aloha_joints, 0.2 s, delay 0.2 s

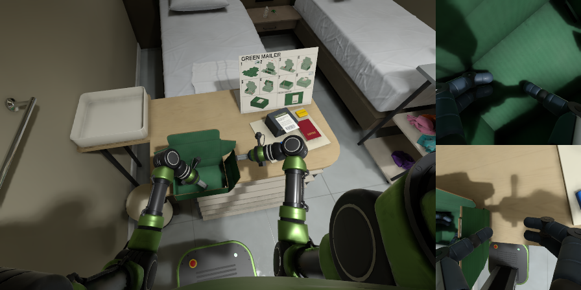R joints 19 -7 111 59 -99 72, 478 -205 106, 41 25 -88, 9 -97 -23, 46, tips 0 -32 130, 12 31 131, -12 31 131. L joints -16 2 92 39 -99 61, 458 29 7, 22 -14 -96, -69 -72 -5, 46, tips 0 32 129, 12 -31 130, -12 -31 131. Torso joints 693. Base. Head -10 58. Camera 96 -12 864, 52 -9 -85, -17 -98 0
[-0.281, 0.032, 1.603, 0.684, -1.727, 1.062, 0.36, 0.000, 0.032, 0.129, 0.012, -0.031, 0.130, -0.012, -0.031, 0.131, 0.331, -0.123, 1.943, 1.037, -1.724, 1.260, 0.37, 0.000, -0.032, 0.130, 0.012, 0.031, 0.131, -0.012, 0.031, 0.131, 0.693, 0.000, 0.000, 0.000, -0.175, 1.014]

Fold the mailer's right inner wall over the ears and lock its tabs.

[-0.297, 0.024, 1.580, 0.653, -1.684, 1.055, 0.46, 0.000, 0.045, 0.135, 0.012, -0.031, 0.130, -0.012, -0.031, 0.131, 0.155, -0.175, 2.021, 0.987, -1.557, 1.330, 0.37, 0.000, -0.032, 0.129, 0.012, 0.031, 0.131, -0.012, 0.031, 0.131, 0.692, 0.000, 0.000, 0.000, -0.173, 1.014]
